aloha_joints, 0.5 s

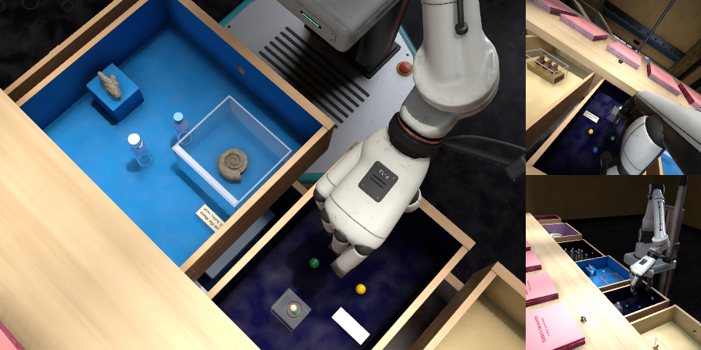R joints -58 13 116 -62 44 87, 434 439 119, 0 9 -100, 100 0 0, 40, tips 21 24 169, 21 110 171, 8 62 104, -14 57 92, -30 55 83. Torso joints 486. Camera 675 463 960, -23 -22 -95, -69 72 0
[-1.021, 0.224, 2.022, -1.084, 0.767, 1.511, 0.30, 0.021, 0.024, 0.169, 0.021, 0.110, 0.171, 0.008, 0.062, 0.104, -0.014, 0.057, 0.092, -0.030, 0.055, 0.083, 0.486]

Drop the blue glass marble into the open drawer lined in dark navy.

[-1.014, 0.134, 1.969, -0.986, 0.881, 1.303, 0.34, 0.022, 0.020, 0.177, 0.022, 0.113, 0.177, 0.008, 0.062, 0.105, -0.014, 0.058, 0.094, -0.030, 0.055, 0.084, 0.486]
